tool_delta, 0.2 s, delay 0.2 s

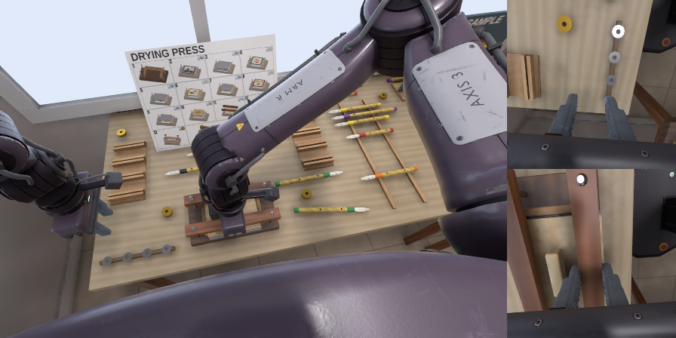R -49 589 200, -1 100 1, 20 1 -98, 25. L -324 523 178, 0 100 -1, 20 -1 -98, 35. Base. Head -12 59. Camera 1456, 0 86 51, 100 0 0

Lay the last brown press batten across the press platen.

R501498499500500500475 L500500500500500500500 B500500500 E501499
